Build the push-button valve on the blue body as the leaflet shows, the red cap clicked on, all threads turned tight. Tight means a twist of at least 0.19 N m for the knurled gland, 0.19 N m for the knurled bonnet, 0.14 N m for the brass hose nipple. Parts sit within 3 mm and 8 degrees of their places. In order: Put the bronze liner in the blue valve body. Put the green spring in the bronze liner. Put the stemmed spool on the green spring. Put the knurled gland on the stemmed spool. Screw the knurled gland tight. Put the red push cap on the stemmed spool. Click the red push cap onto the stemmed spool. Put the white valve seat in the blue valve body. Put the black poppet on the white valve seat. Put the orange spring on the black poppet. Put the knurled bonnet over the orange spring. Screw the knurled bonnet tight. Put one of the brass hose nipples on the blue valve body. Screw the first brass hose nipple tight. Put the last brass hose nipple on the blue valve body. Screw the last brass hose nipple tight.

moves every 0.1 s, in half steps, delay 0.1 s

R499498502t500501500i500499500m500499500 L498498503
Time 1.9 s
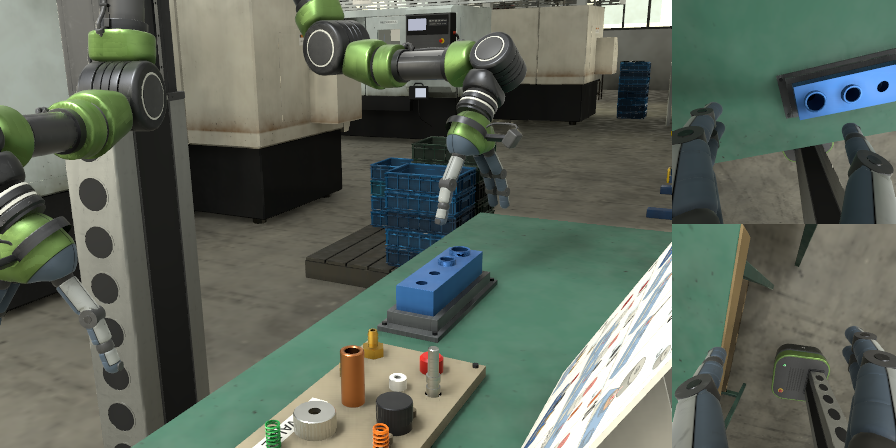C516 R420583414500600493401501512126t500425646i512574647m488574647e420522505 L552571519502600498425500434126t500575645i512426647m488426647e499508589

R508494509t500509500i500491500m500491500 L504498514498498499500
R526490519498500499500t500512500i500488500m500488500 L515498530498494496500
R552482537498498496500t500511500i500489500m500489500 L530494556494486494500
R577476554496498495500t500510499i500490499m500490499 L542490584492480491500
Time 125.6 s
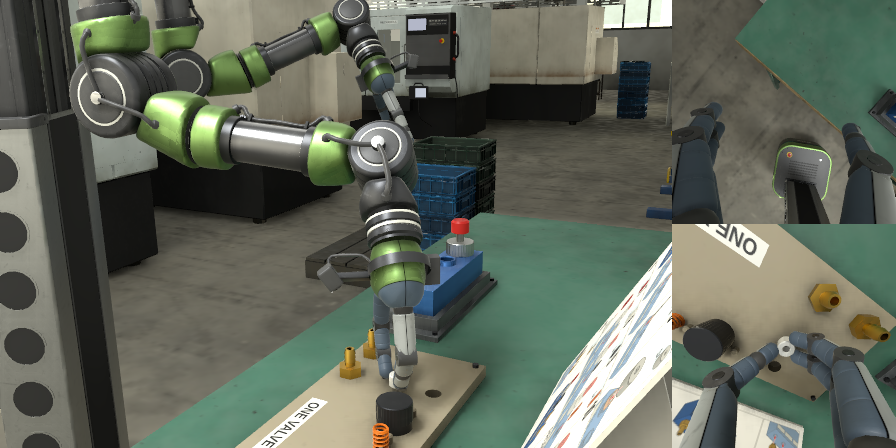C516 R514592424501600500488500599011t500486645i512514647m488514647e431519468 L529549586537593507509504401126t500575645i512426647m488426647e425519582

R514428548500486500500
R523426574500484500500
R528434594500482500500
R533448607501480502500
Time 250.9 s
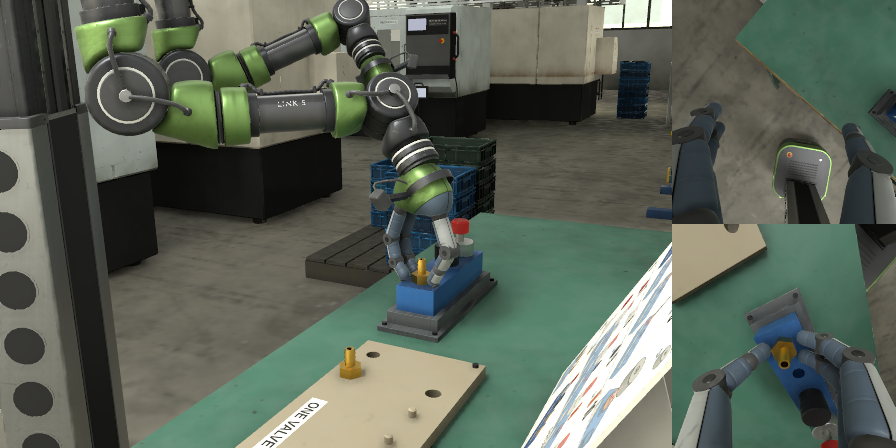C516 R526584476498600500423499563029t500476645i512523646m488523646e429519472 L529549586537593507509504401126t500575645i512426647m488426647e425519582

R501498502501378497500
R500498500501406496500
R502498499501446496500
hold
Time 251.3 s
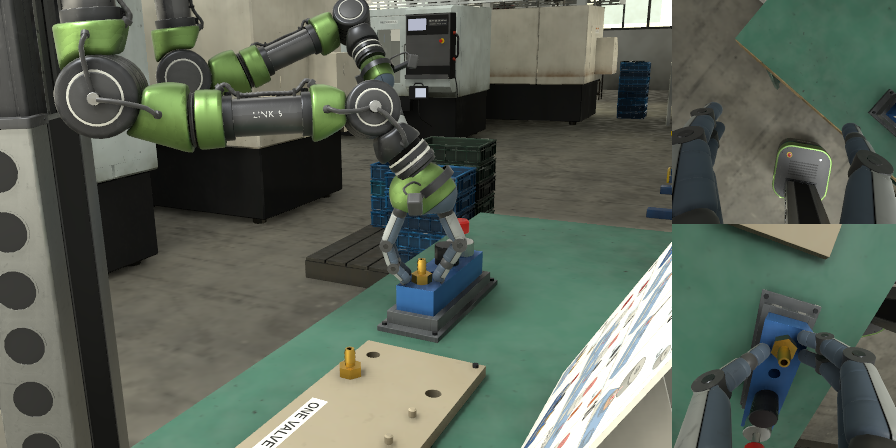C516 R527583476500600499400500509030t500476645i512523646m488523646e424519471 L529549586537593507509504401126t500575645i512426647m488426647e425519582

hold
hold
Ri500499500
Rt500504500i500495500m500496500
R496498499500502500500
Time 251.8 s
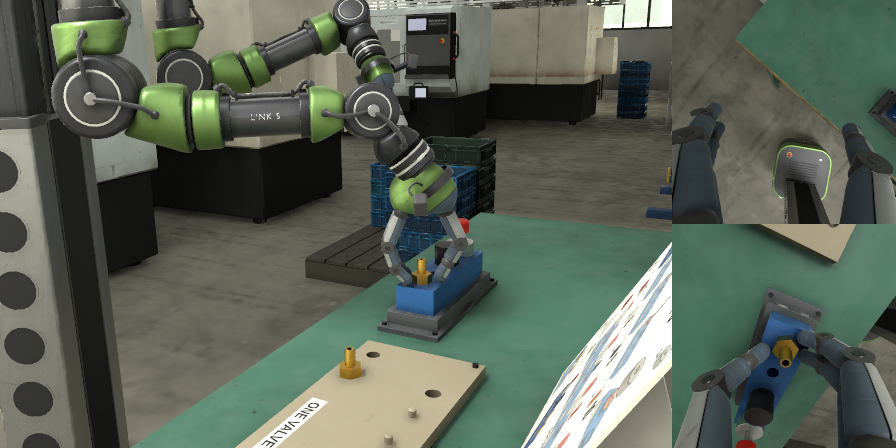C516 R527583476500600500400500507029t500476645i512522646m488522646e423519471 L529549586537593507509504401126t500575645i512426647m488426647e425519582

R497498499500504500500t500504500i500495500
R497500499500512500500t500499500i500499500m500501500
R497500499500544500500t500507498i500496499m500496499
R496500499498580501500t500516493i500489495m500489496
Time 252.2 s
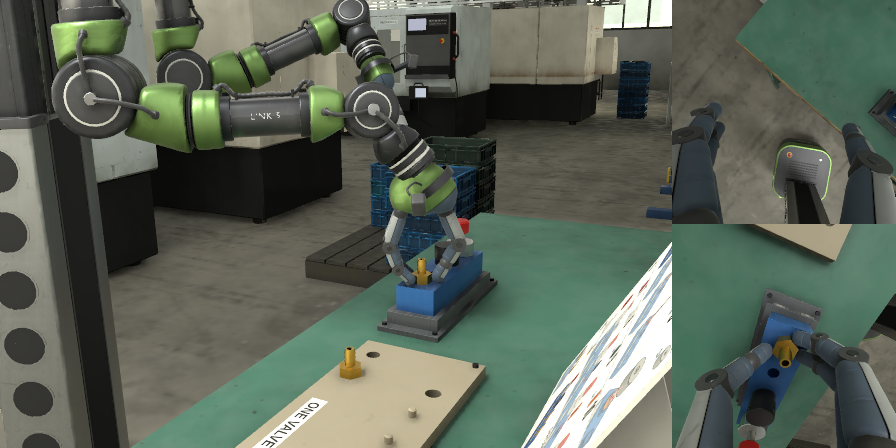C516 R527583476500600500401500512024t500478645i512518646m488520646e423519471 L529549586537593507509504401126t500575645i512426647m488426647e425519582

R497498499498610501500t500527488i500480492m500480493
R497498499500622500500t500526487i500482492m500482493
R497496499499628498500i500484494
R496496499497630499500t500522490i500485495
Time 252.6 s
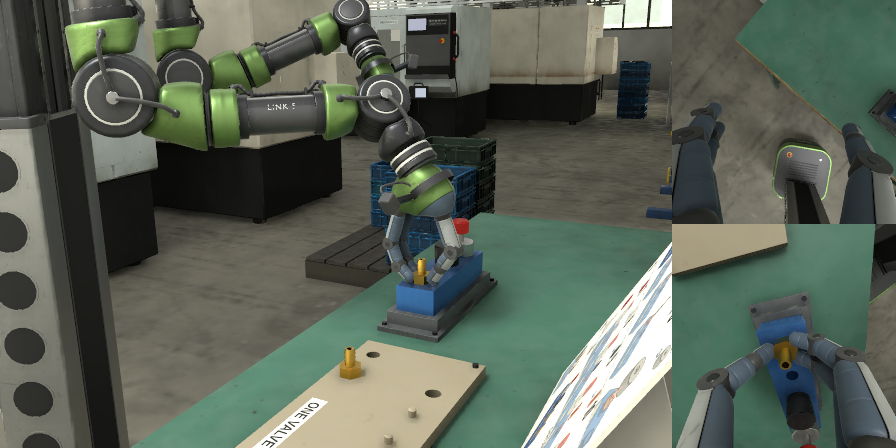C516 R527584476499600500427499569016t500482644i512514645m488517645e428519472 L529549586537593507509504401126t500575645i512426647m488426647e425519582

R496496499497630499500i500486495m500484494
R496496499498630501500t500520491i500487495
R496496499498628501500t500519492m500485495
R496496499498626501500t500518492i500488495m500486495
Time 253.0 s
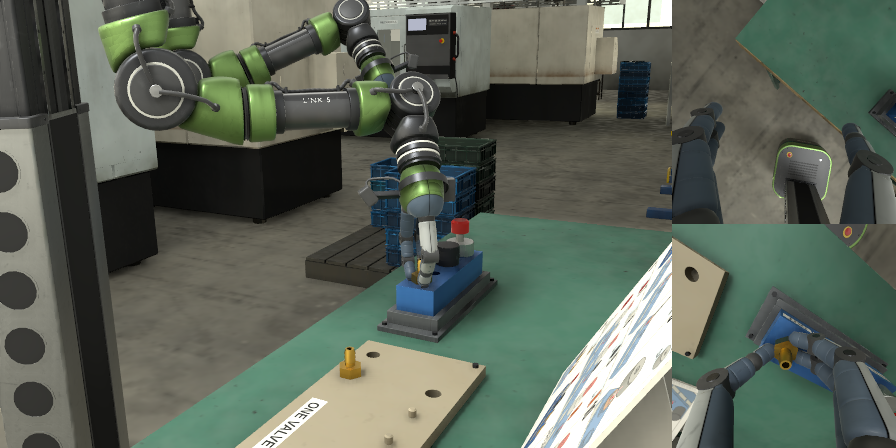C516 R526584476500600500498500600016t500482644i512514645m488517645e440518474 L529549586537593507509504401126t500575645i512426647m488426647e425519582

R495496498498594501500t500518493
R495496498498552501500t500517493i500489496
Rm500486495
Rt500515494i500489496
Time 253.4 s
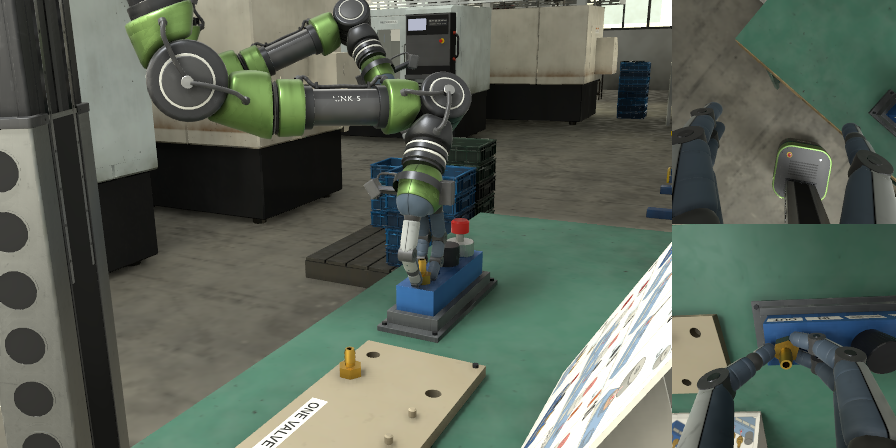C516 R526584476500600499548500588016t500483644i512515645m488517646e450515476 L529549586537593507509504401126t500575645i512426647m488426647e425519582

Rm500487495
Rt500512495i500491496m500489496
R497498499500496500500t500505499i500496499m500495499
R497498499500490500500t500499500i500501500m500501500
R497498499500458500500t500498500i500501500m500501500
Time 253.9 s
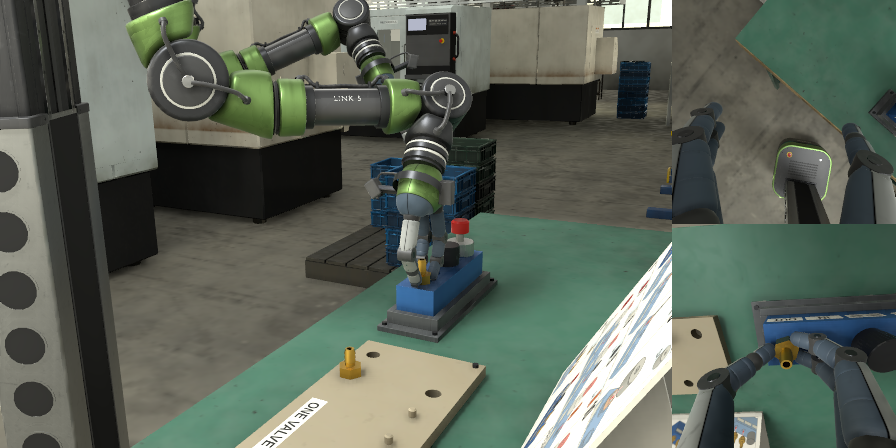C516 R526584476500600500547501588017t500482644i512515646m488518646e450515476 L529549586537593507509504401126t500575645i512426647m488426647e425519582

R499498498500418500500t500497500i500503500m500503500
R499498498500386500500t500497500
R500498500500372500500m500502500
R500498500500370500500m500501500
